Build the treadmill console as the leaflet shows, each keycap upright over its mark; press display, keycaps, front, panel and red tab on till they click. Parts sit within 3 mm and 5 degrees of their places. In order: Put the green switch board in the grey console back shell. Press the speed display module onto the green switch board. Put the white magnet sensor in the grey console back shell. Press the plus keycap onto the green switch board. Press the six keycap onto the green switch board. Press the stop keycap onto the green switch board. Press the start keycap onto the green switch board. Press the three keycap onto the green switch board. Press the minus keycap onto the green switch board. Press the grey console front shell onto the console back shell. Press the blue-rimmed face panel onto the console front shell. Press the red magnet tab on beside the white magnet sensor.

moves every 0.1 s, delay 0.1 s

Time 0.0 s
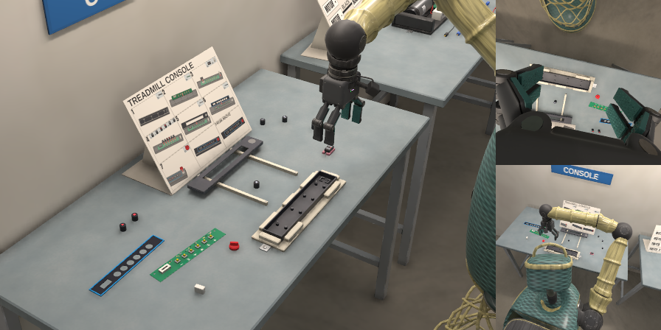C535 R553710586500600500439500421112e625652683

hold
B500500503
B500500509
B500500519
B500500528
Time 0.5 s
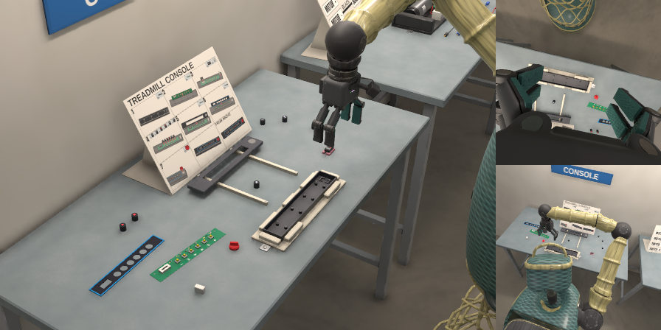C535 R553710584500600500440500420112e623652683

R499500498 B500500537
B500500546
B500500553
R500500499 B500500560
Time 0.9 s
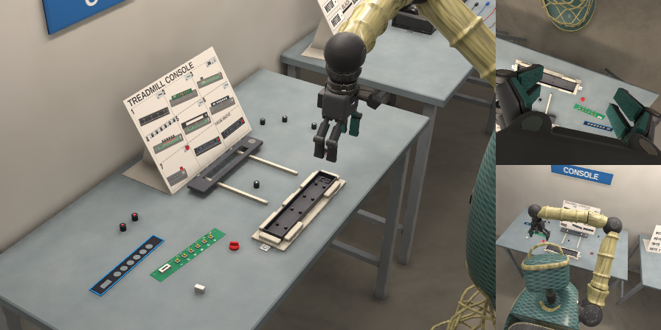C535 R551710567500600500451500413112e610652675

B500500566
B500500571
R500500499 B500500575
B500500579
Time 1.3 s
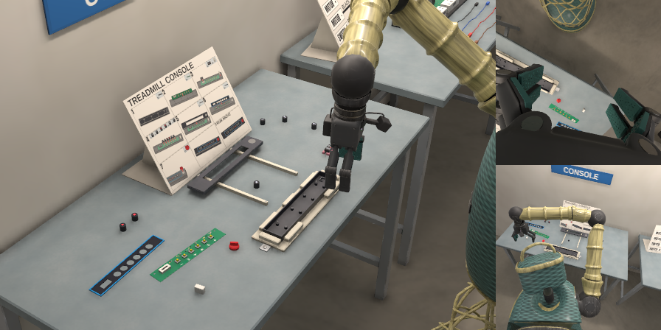C535 R552710539500600500469500405112e589652658

B500500581
R501500499 B500500581
B500500580
B500500578
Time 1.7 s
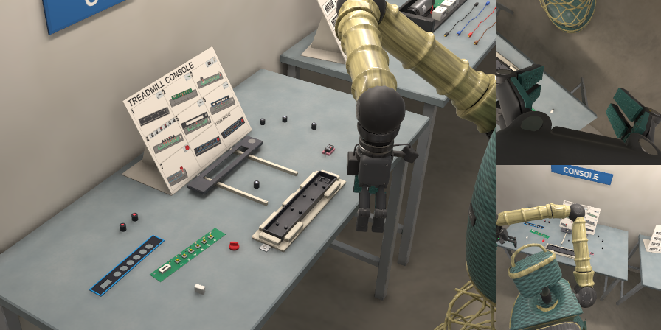C535 R562710507500600500494500400112e568652631

B500500576
B500500572
B500500567
B500500562
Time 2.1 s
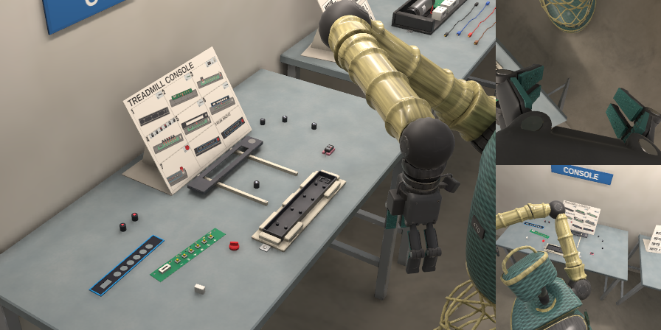C535 R577710481500600500516500401112e555652602

R500500501 B500500555
B500500547
B500500539
R499499501 B500500530
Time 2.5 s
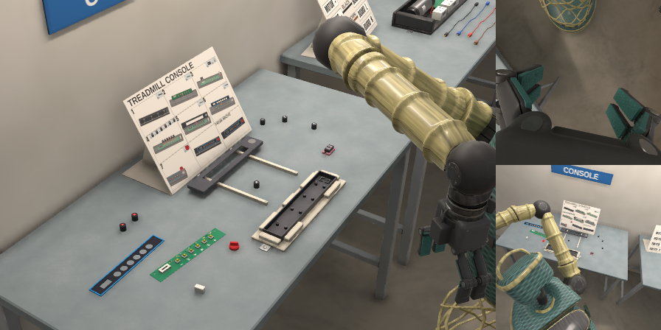C535 R591710464500600500532500405112e550652580

B500500521
B500500512
R500500501 B503500504
B513500500
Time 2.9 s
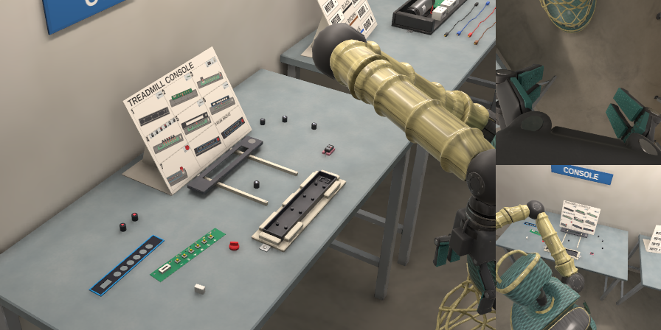C535 R596710459500600500537500407112e549652570

B527500499
B540500499
B550500499
B555500499
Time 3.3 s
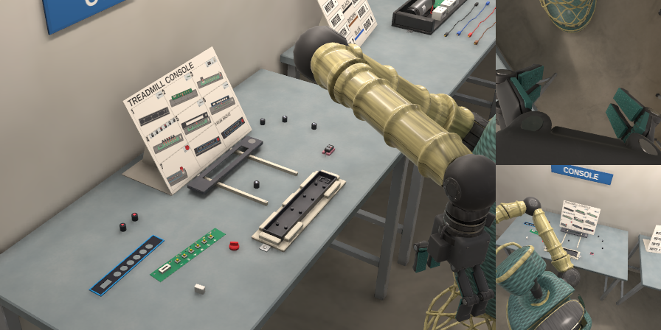C535 R583710454500600500537500407112e539652566

B555500499
B551500499
B542500500
B530500500
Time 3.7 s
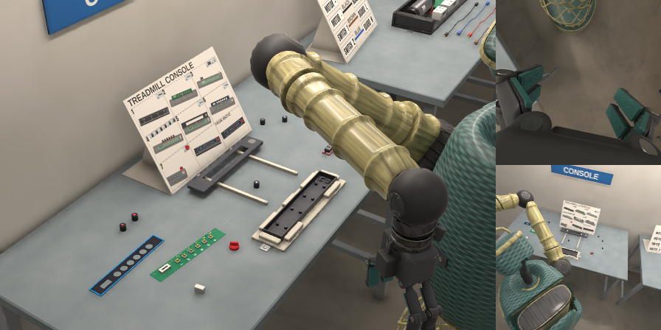C535 R561710446500600500537500407112e517652558

B515500500
B504500495
B500500486
B500500474
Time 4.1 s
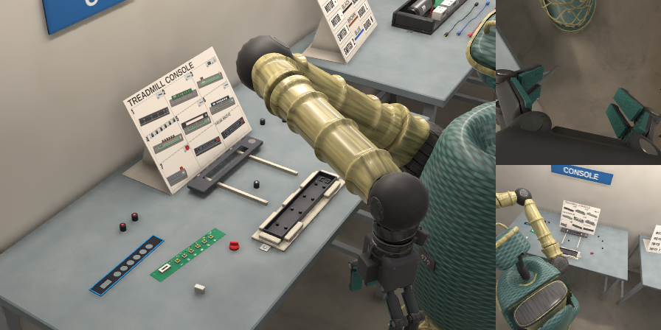C535 R556710445500600500536500407112e510652556

R497500501 B500500462
B499500452
B499500443
B499500435
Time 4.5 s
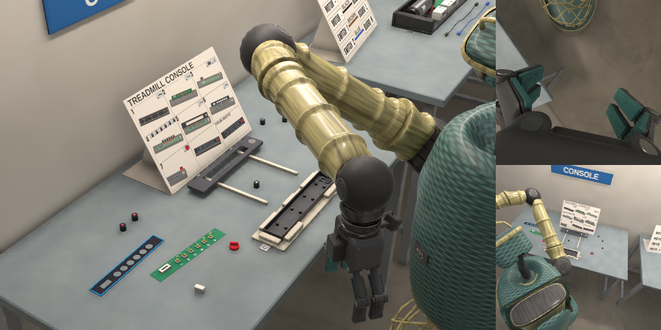C535 R543710457500600500524500403112e512652571

B499500429
R500501501 B500500425
B500500423
B500500423
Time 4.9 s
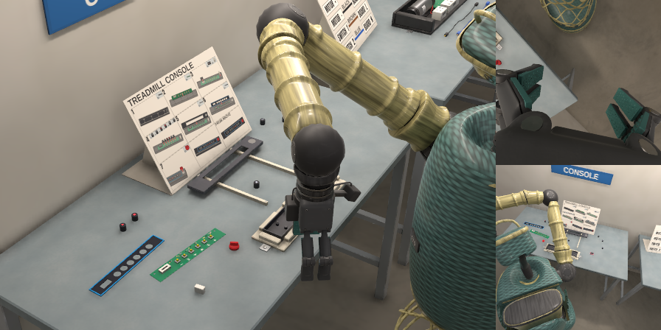C535 R527710482500600500502500400112e520652599

R500499500 B500500425
B500500429
B500500434
B500500442
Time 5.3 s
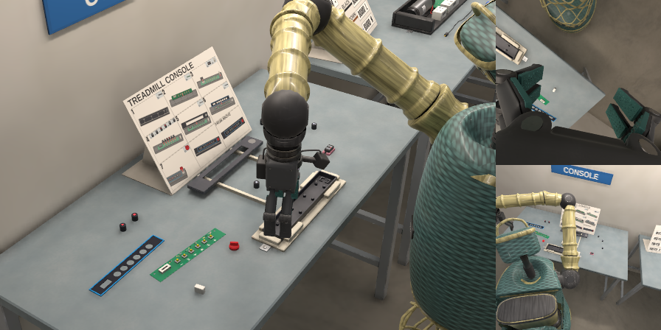C535 R516710511500600500480500402112e536652626

R500500498 B500500451
B500500461
B500500471
R501500499 B500500483
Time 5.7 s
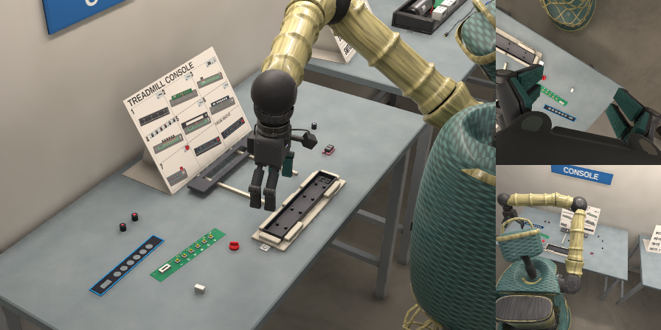C535 R513710529500600500466500406112e550652642

R501500498
hold
hold
hold
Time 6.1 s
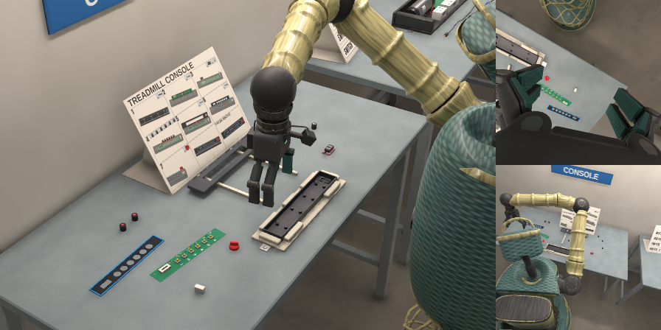C535 R513710531500600500464500407112e553652645

hold
R498502501500500500460
R496504502500499500460
R492508506500497500460
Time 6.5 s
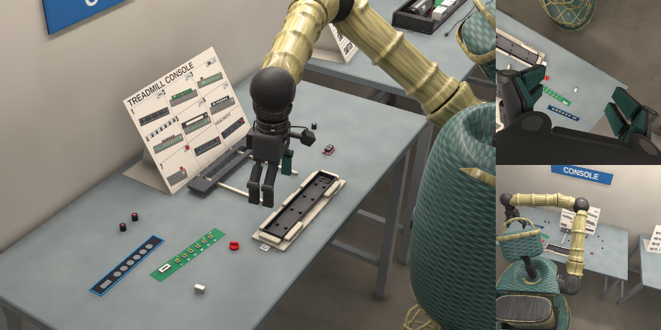C535 R512710531500600500465500406098e552652645

R487512511500495500460
R480519516500490500474
R474526520500485500500
R469531523500481500500
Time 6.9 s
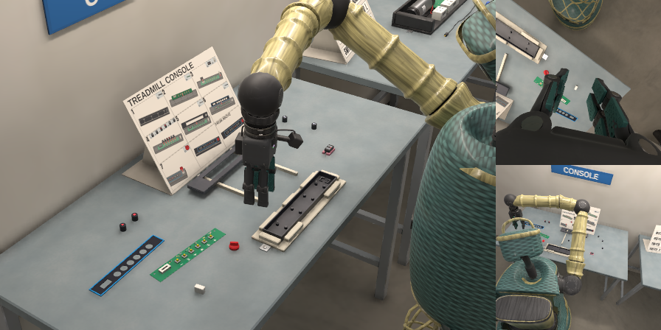C535 R504719538500600500479500402045e548661650

R465534526500477500500
R464537528500474501500
R463539529500472501500
R463541529500471501500
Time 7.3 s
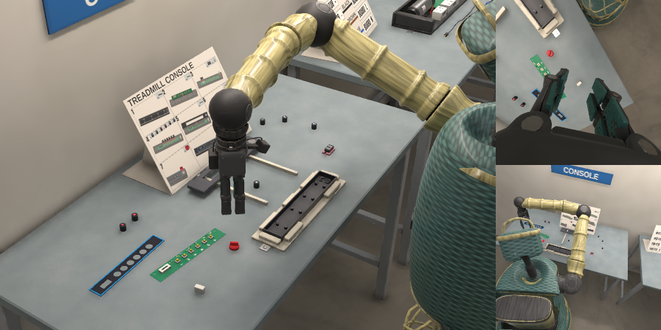C535 R490732548500600499512499401045e544673656

R464541528501471501500
R466541526501472501500
R468540524500474500500
R471538522500478500500
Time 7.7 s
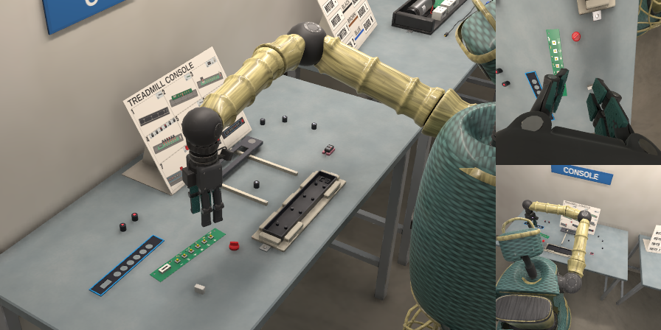C535 R474751561501600500552499415045e540689661

R475536519500481501500
R480531515500486502500
R485526511500491501500
R490520507501495501500
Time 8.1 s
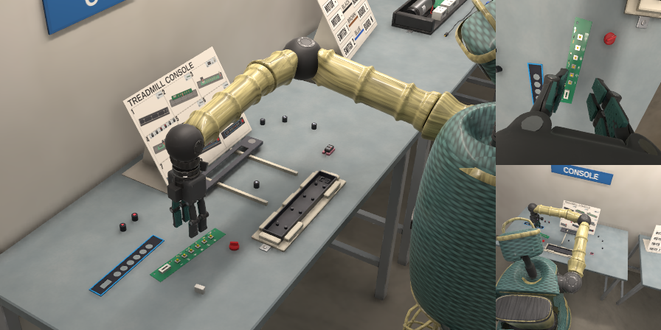C535 R464766569500600499572499431045e538701664

R494516504501497501500e498519503
R497511502e497525503
R498508502e498519502
R499504500e500509502
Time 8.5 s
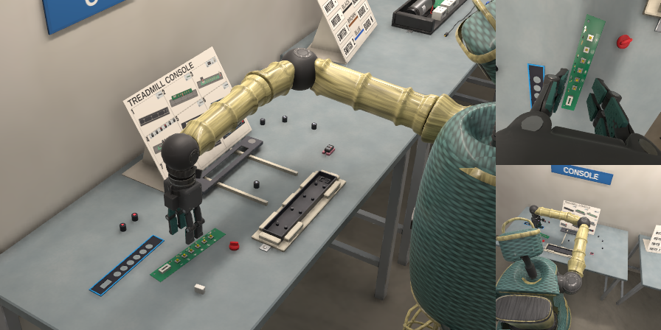C535 R462772571500600500575500434045e537710665

R500502499e500505501
R501501499e501498501
hold
Re500504501
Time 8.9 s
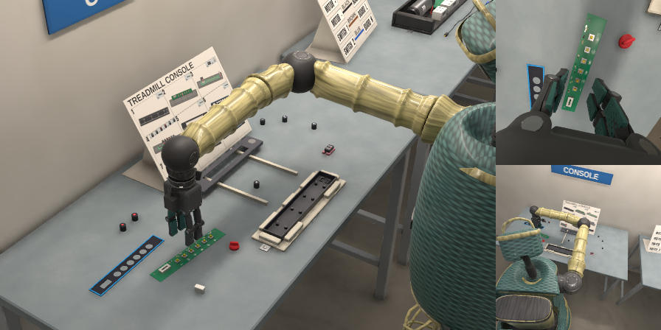C535 R462773571500600500575500434045e536712665

hold
hold
R500507500500500500479
R501515500
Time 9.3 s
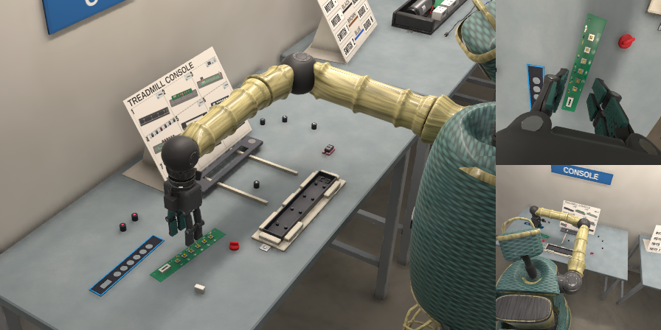C535 R462773571500600500575500434044e536713665

R501523500
R501525500
R501522500
R501515500
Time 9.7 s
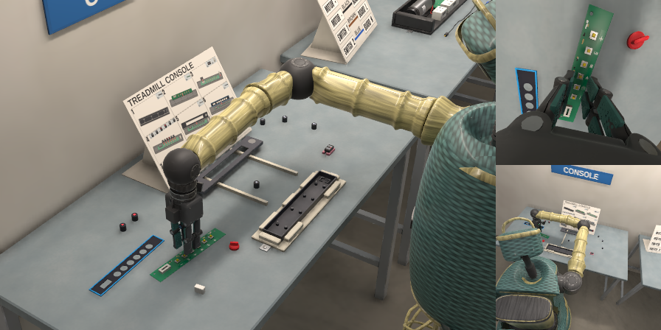C535 R462783571500600500575500434024e536717665

R501510500
R500507499
R500504499e501499501
Re501498501
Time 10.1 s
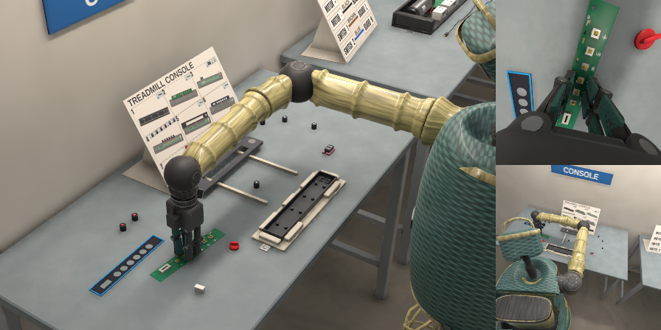C535 R462788571500600500575500434024e536720665

hold
hold
R500500500500500500476
hold
hold
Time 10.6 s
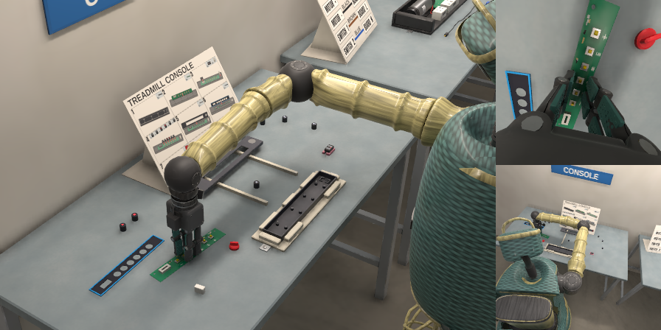C535 R462788571500600500575500434024e536719665

hold
hold
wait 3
R500497500
R500493500
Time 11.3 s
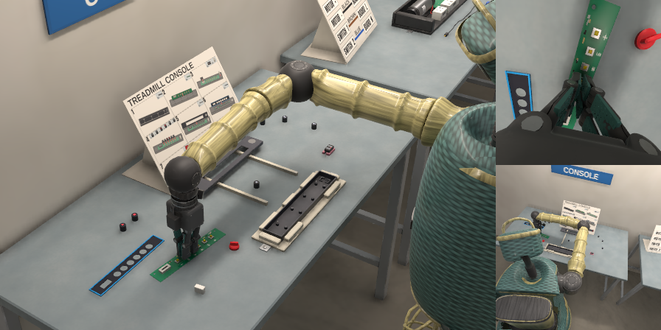C535 R462788571500600500575500434004e536719665

R502485501
R505478502
R512471505500499500500
R519468509
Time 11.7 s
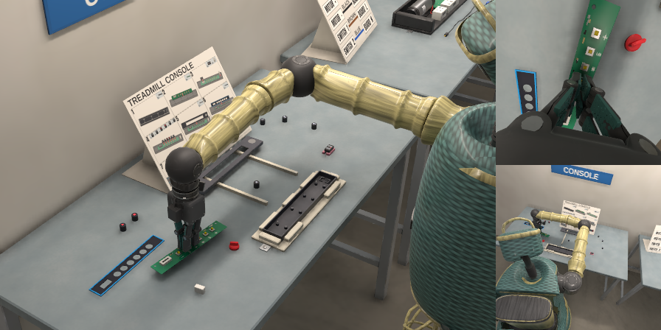C535 R464780571500600500575500434004e537716666

R529468514500499500500
R538471518500498499500
R547477523500497499500
R552484527500497499500
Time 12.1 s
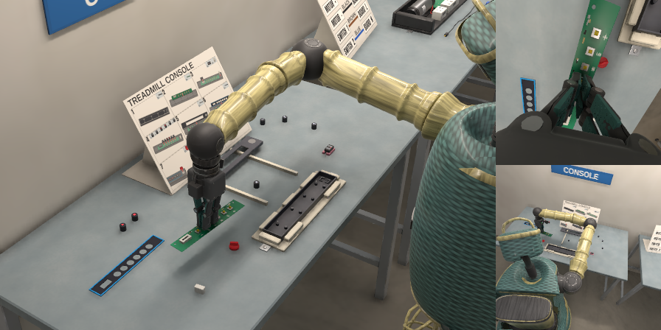C535 R478767578499600500577501436004e544708676

R556491528500497499500e534496540
R558495528500497498500e536500540
R558499529500497498500e538503539
R558501529500497498500
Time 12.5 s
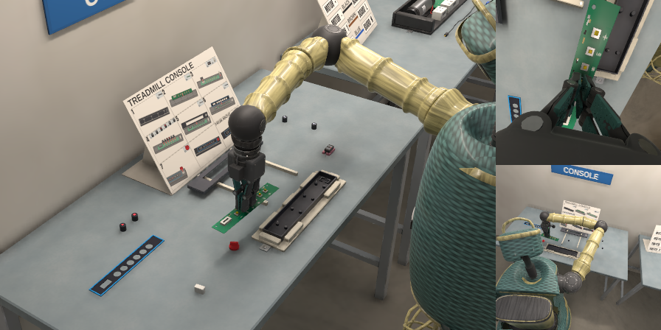C535 R502763590499600500580501439004e559705693

R557504528500497499500
R554505527500497499500
R550507525
R545509522501498498500e535509524
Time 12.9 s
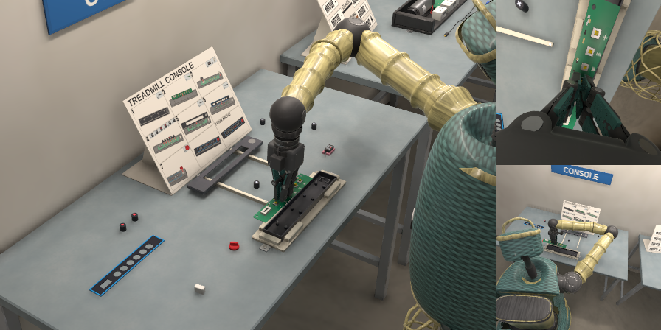C535 R526765602499600499582501443004e578706709

R537511518
R529512514500499499500
R520512510
R514511506
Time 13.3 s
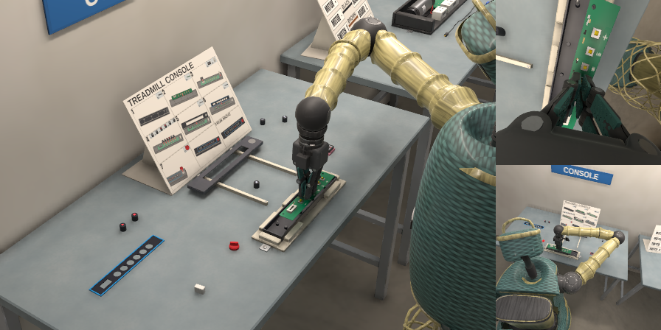C535 R541770609499600499583500444004e591709718

R508509503
R504507502
R502505501
hold
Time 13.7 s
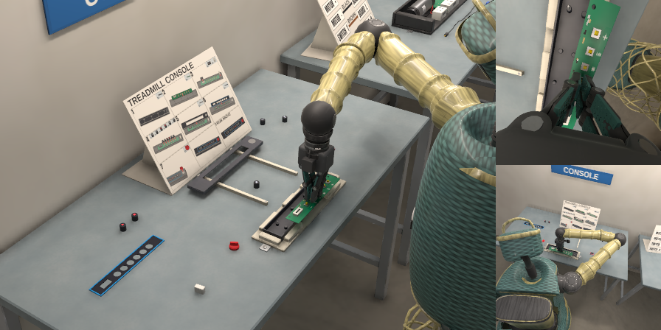C535 R545774611500600499583500444004e595712720

R500501499
hold
hold
hold
R498500500
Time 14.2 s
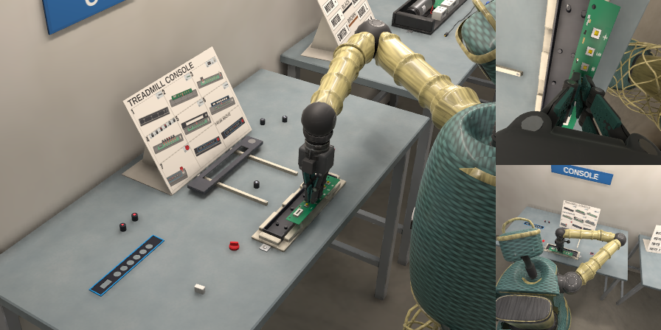C535 R545774611500600499583500444004e595712720

R496501501
R494503503
R492503505
R490503506
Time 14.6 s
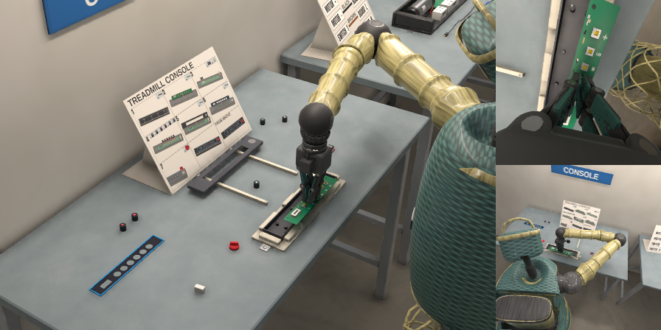C535 R543775612500600499583500445004e595713720

R490504506
R491504506501499501500
R492504505
R494504504
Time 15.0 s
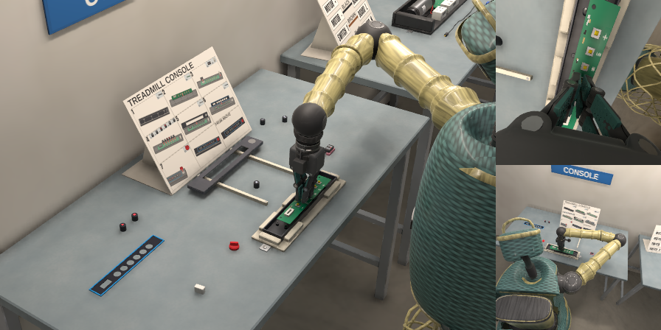C535 R539777615499600500584500445004e596713720

R496505502e499507500
R498505501
R499504500
R500503499
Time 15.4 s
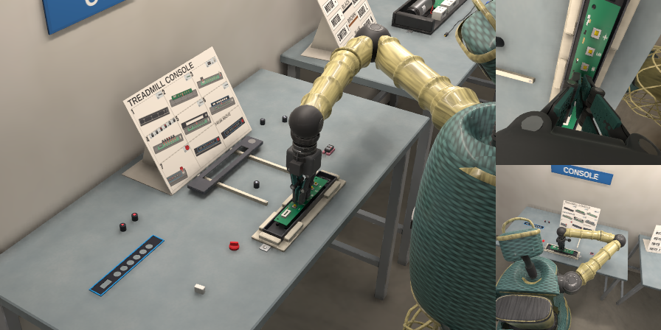C535 R537779616499600500584501445004e596716720

R500504499
R500504500
R500504500
R500504499
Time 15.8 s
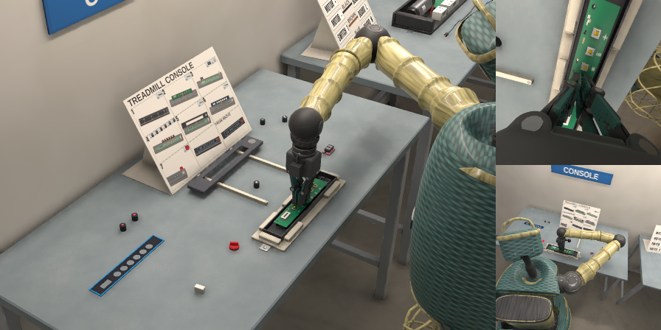C535 R537781616499600500584501445004e595716720

R500504499
hold
hold
hold
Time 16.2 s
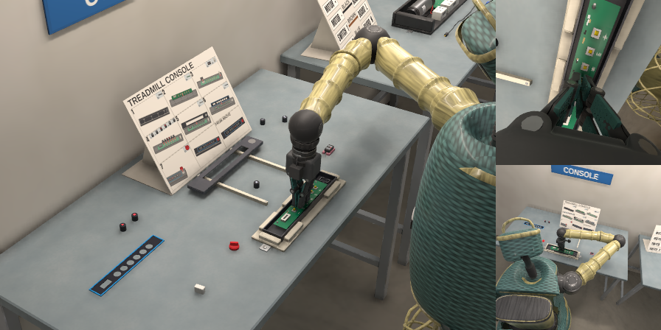C535 R537782615499600500584501445004e595717720

R500499500500500499514
hold
R500499499500500500500
hold
hold
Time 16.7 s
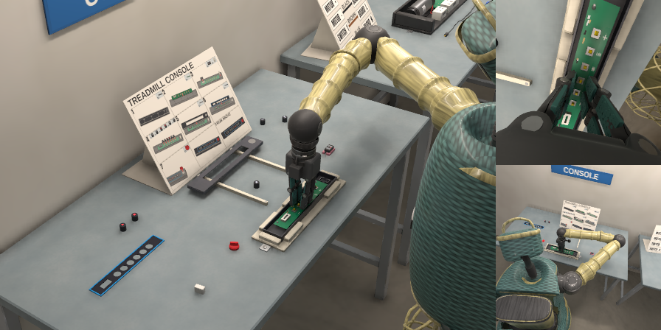C535 R537782615500600500584500445020e595717720

R500500500
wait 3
R500490500
R500480500
R500473499500504500500
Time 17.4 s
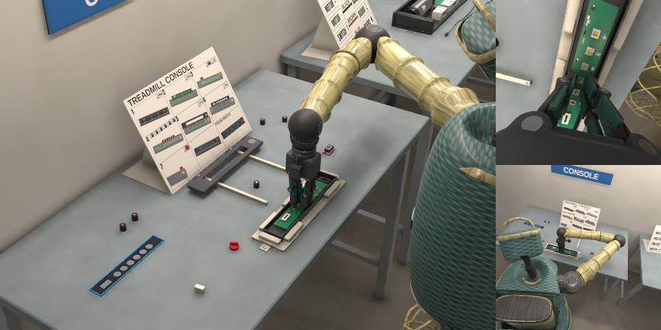C535 R537781616500600500584500445020e595716720

R500471499500507500500e502487499
R500476499500507500500
R500484500500505500500
R500492500
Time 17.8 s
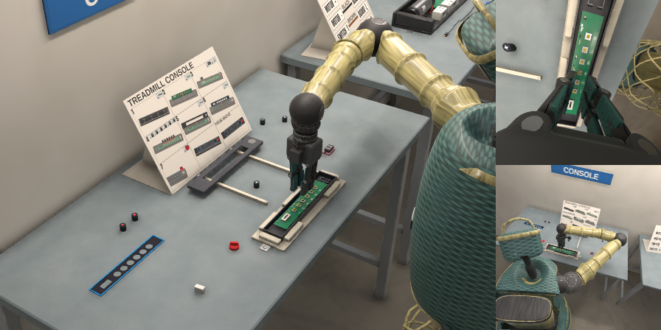C535 R537769615500600500579500439020e596710720

hold
hold
hold
R499500499
R496500499500501501500
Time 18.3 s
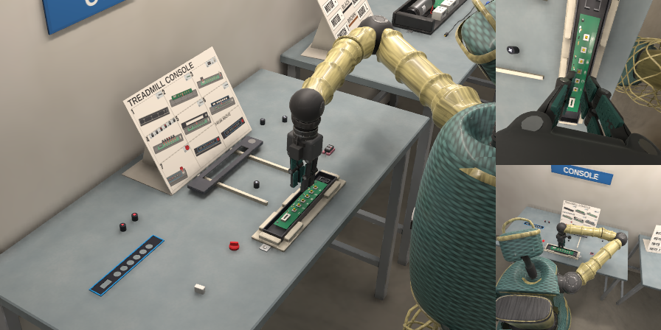C535 R537767616500600500578500437020e597709720

R493501499500503503500
R490502499500504505500e500494499
R486502499500504507500e500489498
R482502499500505508500e500490499
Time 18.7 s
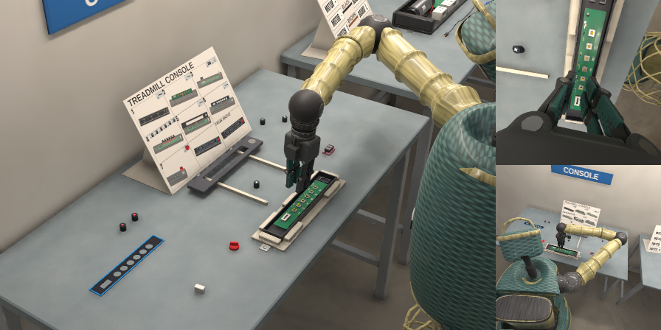C535 R533768615494600500575505434020e596708720

R479502499500506510500e500490499
R476502500499506512500e501486497
R474500500498506513500e502485497
R471499500498506515500e503484498
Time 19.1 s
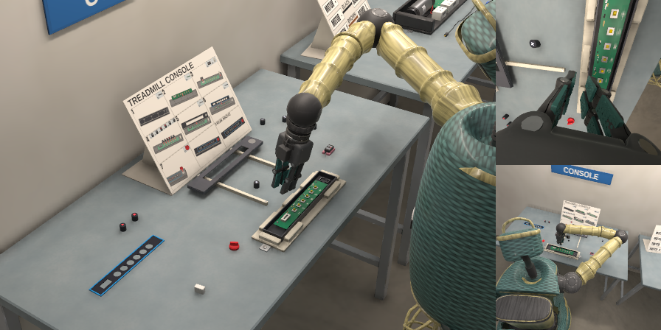C535 R524769615479598501567515428020e596703719

R469498501498506516500e503482497
R468495501497506517500e503481496
R468493500496505518500e504479496
R468491500495503518500e505477495
